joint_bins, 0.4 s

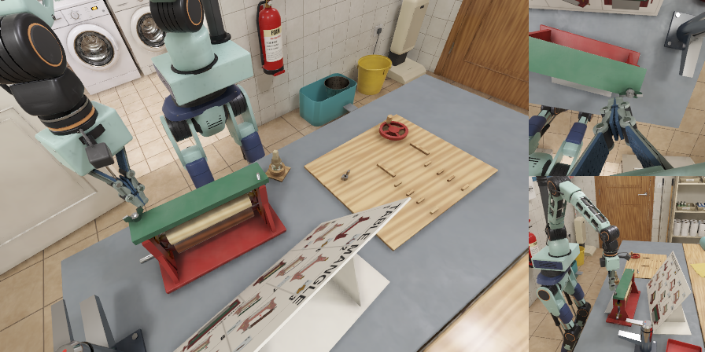R joints 50 31 19 98 -12 53 -52, 443 -289 1033, 0 0 -100, 44 -90 0, 0. Torso joints 427. Base. Camera 848 -196 1407, -60 27 -75, 52 85 -11

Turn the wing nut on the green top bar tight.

123 144 139 103 117 140 117 0 128 128 128 128
